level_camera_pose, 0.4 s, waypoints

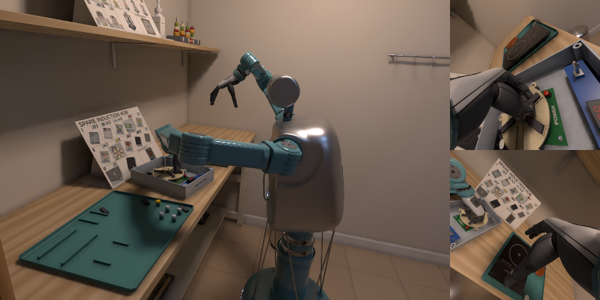R 7 200 1270, 0 100 0, -96 0 27, 96, tips 15 -12 123, 21 106 124, 4 106 125. L -188 479 1104, 1 100 3, -6 3 -100, 9, tips 15 -33 124, 24 -58 125, 7 -56 125. Base. Camera 529, 2 32 95, 100 -6 0
R502550567500600500404500527096t500500500i500500500m500500500 L453620526501600503494503400009t500500500i500500500m500500500 B500500500

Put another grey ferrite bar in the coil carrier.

L453620526501600503494503400012t500501500i500498500m500498500
